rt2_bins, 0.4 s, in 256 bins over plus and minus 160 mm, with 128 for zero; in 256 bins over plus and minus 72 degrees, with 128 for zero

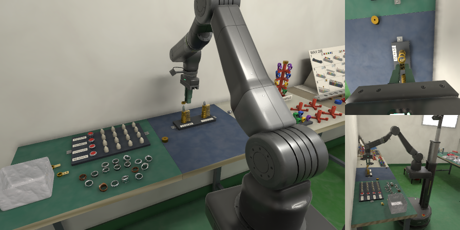R 686 -4 936, -1 8 -100, 99 12 0, 13. Base. Camera -218 316 1358, 86 -22 -47, -27 -96 -3

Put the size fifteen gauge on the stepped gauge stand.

0 128 127 119 128 128 128 255 128 128 128
